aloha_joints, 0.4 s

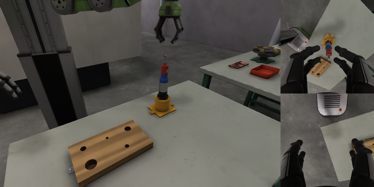R joints -21 -45 85 64 47 -131 -21, 380 -79 240, 0 0 -100, 0 100 0, 126, tips 18 -74 147, 18 74 147, -18 74 147, -18 -74 147. L joints 64 -3 84 34 63 -151 -133, 283 608 357, 0 0 -100, 67 74 0, 38, tips 18 27 147, 18 -27 147, -18 -27 146, -18 27 147. Torso joints 832. Base. Camera 932 268 497, -82 26 -51, 30 95 -1
[1.115, -0.053, 1.458, 0.585, 1.102, -2.640, -2.320, 0.30, 0.018, 0.027, 0.147, 0.018, -0.027, 0.147, -0.018, -0.027, 0.146, -0.018, 0.027, 0.147, -0.372, -0.788, 1.485, 1.114, 0.827, -2.278, -0.373, 1.00, 0.018, -0.074, 0.147, 0.018, 0.074, 0.147, -0.018, 0.074, 0.147, -0.018, -0.074, 0.147, 0.832, 0.000, 0.000, 0.000]

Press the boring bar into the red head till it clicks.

[1.143, -0.044, 1.443, 0.593, 1.100, -2.641, -2.350, 0.30, 0.018, 0.027, 0.147, 0.018, -0.027, 0.147, -0.018, -0.027, 0.146, -0.018, 0.026, 0.147, -0.371, -0.787, 1.484, 1.113, 0.826, -2.278, -0.374, 1.00, 0.018, -0.074, 0.147, 0.018, 0.074, 0.147, -0.018, 0.074, 0.147, -0.018, -0.074, 0.147, 0.832, 0.000, 0.000, 0.000]
